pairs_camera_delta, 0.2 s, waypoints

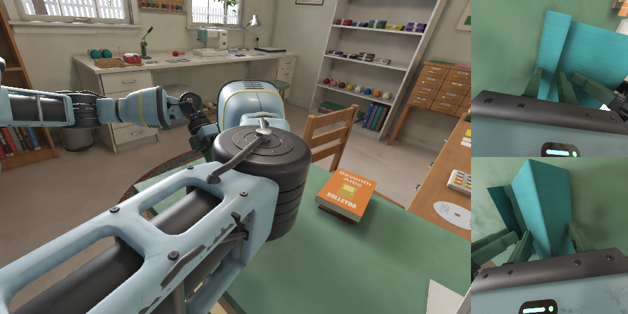R 2 50 621, -4 86 51, 61 42 -67, 64. L -55 36 696, 38 92 -11, 47 -30 -83, 29. Base. Camera 429, 7 -85 -52

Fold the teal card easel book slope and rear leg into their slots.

R: position x=-2 y=+6 z=+5 rotation rx=+0.2 ry=-0.7 rz=-0.1 grip=-8 | L: position x=+1 y=+1 z=+1 rotation rx=+0.6 ry=-0.3 rz=+0.5 grip=-1 | base forward=+0 left=+0 turn_left=+0.0
